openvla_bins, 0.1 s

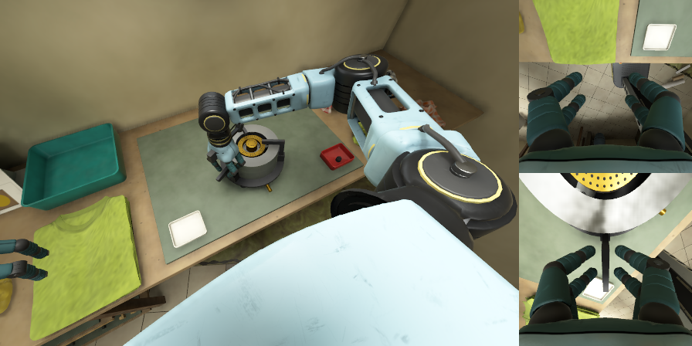R -101 -18 606, 0 52 86, 84 46 -28, 25, tips 18 -21 131, 19 21 131, -19 21 131, -19 -20 131. L -407 169 307, 2 50 87, 89 -41 22, 62, tips 19 39 131, 19 -39 131, -19 -39 131, -19 39 131. Base. Head -34 59. Camera 665, 0 -51 -86

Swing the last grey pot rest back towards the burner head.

128 128 128 128 128 128 43 128 132 128 128 125 128 128 124 128 128 131 128 128 128 128 128 128 128 140 128 128 128 128 128 128 128 128 128 128 128 128 128 128 128 128 128
